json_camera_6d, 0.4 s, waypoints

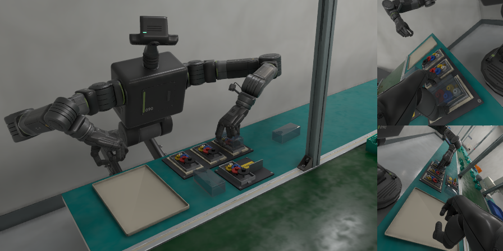R -228 117 1051, 7 90 43, 92 -22 32, 7, tips 18 31 107, 18 63 108, 6 43 74, -10 40 66, -21 39 60. L 151 56 1324, 6 91 41, 85 -26 46, 46, tips 14 -14 124, 25 -75 125, 6 -75 124, -10 -43 56, -22 -42 51. Base. Camera 661, -7 -90 -43
{"right": {"position": [-0.228, 0.117, 1.051], "rotation": [-0.380, -0.378, 0.844, 0.923, -0.221, 0.316], "gripper": 0.007, "thumb": [0.018, 0.031, 0.107], "index": [0.018, 0.063, 0.108], "middle": [0.006, 0.043, 0.074], "ring": [-0.010, 0.040, 0.066], "little": [-0.021, 0.039, 0.060]}, "left": {"position": [0.151, 0.056, 1.324], "rotation": [-0.528, -0.324, 0.785, 0.847, -0.265, 0.461], "gripper": 0.046, "thumb": [0.014, -0.014, 0.124], "index": [0.025, -0.075, 0.125], "middle": [0.006, -0.075, 0.124], "ring": [-0.010, -0.043, 0.056], "little": [-0.022, -0.042, 0.051]}, "base": [0.000, 0.000, 0.000]}

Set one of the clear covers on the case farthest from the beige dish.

{"right": {"position": [-0.228, 0.115, 1.051], "rotation": [-0.380, -0.376, 0.845, 0.923, -0.221, 0.316], "gripper": 0.007, "thumb": [0.018, 0.031, 0.107], "index": [0.017, 0.062, 0.108], "middle": [0.006, 0.043, 0.074], "ring": [-0.010, 0.040, 0.065], "little": [-0.021, 0.039, 0.060]}, "left": {"position": [0.151, 0.046, 1.321], "rotation": [-0.536, -0.331, 0.777, 0.842, -0.281, 0.461], "gripper": 0.031, "thumb": [0.017, -0.052, 0.114], "index": [0.023, -0.058, 0.121], "middle": [0.005, -0.058, 0.120], "ring": [-0.010, -0.043, 0.056], "little": [-0.021, -0.041, 0.051]}, "base": [0.000, 0.000, 0.001]}
